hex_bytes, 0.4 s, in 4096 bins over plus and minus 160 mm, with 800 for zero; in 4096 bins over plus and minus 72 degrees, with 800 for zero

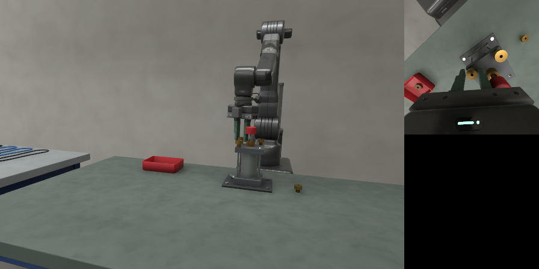R 151 137 914, 0 100 0, 69 0 -73, 30. Base. Camera 300, 0 14 99, 100 -3 0

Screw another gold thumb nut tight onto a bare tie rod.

8008008008008007E2FFF800800800
